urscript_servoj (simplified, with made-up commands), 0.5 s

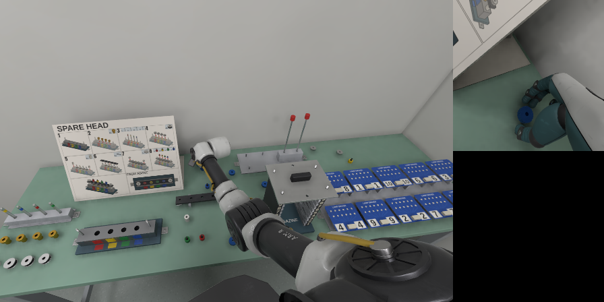R joints 37 2 53 9 -52 -14, 635 -226 11, 1 0 -100, 99 17 1, 36, tips 15 21 124, 24 72 126, 6 72 125, -10 41 66, -22 40 59. Torso joints 413. Base. Head -28 45. Camera 67 -41 713, 62 -33 -71, -47 -88 0
servoj([0.6381, 0.0265, 0.9194, 0.1621, -0.9104, -0.2380])
rq_move(159)
set_thumb([0.015, 0.021, 0.124])
set_index([0.024, 0.072, 0.126])
set_middle([0.006, 0.072, 0.125])
set_ring([-0.010, 0.041, 0.066])
set_little([-0.022, 0.040, 0.059])
set_torso([0.413])
set_base([0.000, 0.000, 0.0000])
set_head([-0.4874, 0.7863])

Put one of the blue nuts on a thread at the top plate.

servoj([0.6397, 0.0262, 0.9136, 0.1618, -0.9087, -0.2387])
rq_move(227)
set_thumb([0.015, 0.028, 0.124])
set_index([0.024, 0.062, 0.125])
set_middle([0.006, 0.063, 0.125])
set_little([-0.021, 0.040, 0.059])
